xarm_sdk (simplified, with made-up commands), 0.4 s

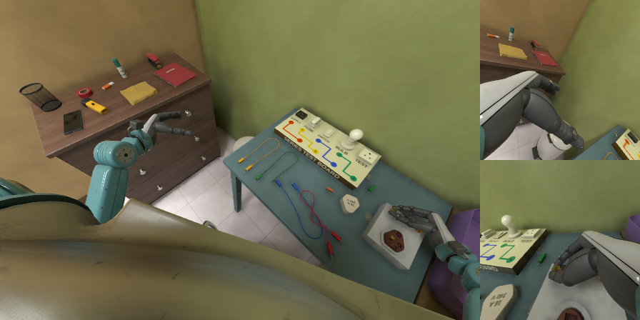R 426 -443 52, 43 66 -61, 84 -54 0, 3, tips 16 34 125, 16 59 126, 6 44 74. L 429 340 219, 68 -63 -39, -65 -76 9, 96, tips 15 12 123, 21 -106 124, 4 -106 125. Base. Camera 109 22 617, 51 17 -84, 32 -95 0
right.set_servo_cartesian([425.6, -443.1, 52.2, 179.6, -52.1, 57.6])
right.set_gripper_position(24)
right.move_thumb(15.6, 33.6, 124.7)
right.move_index(16.0, 59.1, 125.6)
right.move_middle(6.5, 43.5, 73.9)
left.set_servo_cartesian([429.3, 339.7, 218.8, 166.8, -66.5, -28.4])
left.set_gripper_position(850)
left.move_thumb(15.1, 11.9, 123.1)
left.move_index(21.2, -105.6, 124.3)
left.move_middle(4.1, -106.1, 125.3)
base.move(0.0, 0.0, 0.0)

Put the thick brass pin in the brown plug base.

right.set_servo_cartesian([425.5, -442.9, 74.0, 179.7, -52.1, 57.5])
right.set_gripper_position(0)
right.move_thumb(15.6, 42.0, 122.7)
right.move_index(16.7, 53.9, 123.8)
right.move_middle(6.5, 43.6, 68.8)
left.set_servo_cartesian([429.3, 339.7, 218.9, 166.8, -66.5, -28.4])
